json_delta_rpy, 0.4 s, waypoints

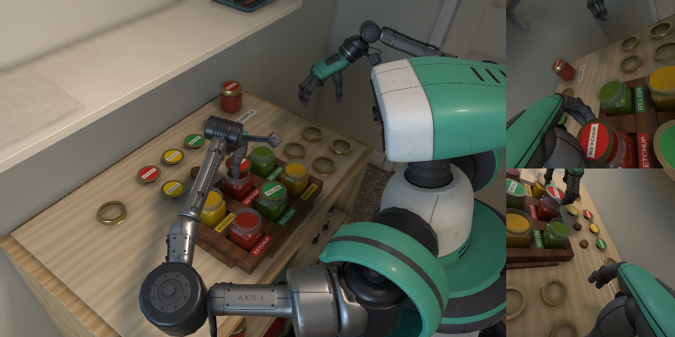R 463 -333 187, 0 0 -100, 70 71 0, 89, tips 15 -6 125, 24 99 126, 6 99 126, -10 40 66, -22 39 59. L 508 3 147, 3 -4 -100, -50 87 -5, 61, tips 15 -9 124, 24 -86 125, 6 -85 125, -10 -40 64, -21 -39 58. Base. Camera 76 574 812, 41 -60 -69, -81 -59 4

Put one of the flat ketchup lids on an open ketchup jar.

{"right": {"position": {"x": 0.0, "y": 0.1, "z": 0.0}, "thumb": {"thumb_x": 0.1, "thumb_y": 0.4, "thumb_z": 0.0}, "index": {"index_x": -0.1, "index_y": 0.0, "index_z": 0.0}, "middle": {"middle_x": 0.0, "middle_y": 0.2, "middle_z": 0.0}, "little": {"little_x": 0.2, "little_y": -0.1, "little_z": -0.1}}, "left": {"position": {"x": 1.7, "y": -0.7, "z": -25.3}, "rotation": {"roll": 0.0, "pitch": 0.1, "yaw": 0.0}, "grip": 0.61, "thumb": {"thumb_x": -0.5, "thumb_y": -1.9, "thumb_z": 0.0}, "index": {"index_x": 0.0, "index_y": 0.3, "index_z": 0.5}, "middle": {"middle_x": 0.1, "middle_y": 1.2, "middle_z": -0.1}, "ring": {"ring_x": -0.1, "ring_y": -0.1, "ring_z": 0.7}, "little": {"little_x": 0.2, "little_y": 0.0, "little_z": -0.1}}}
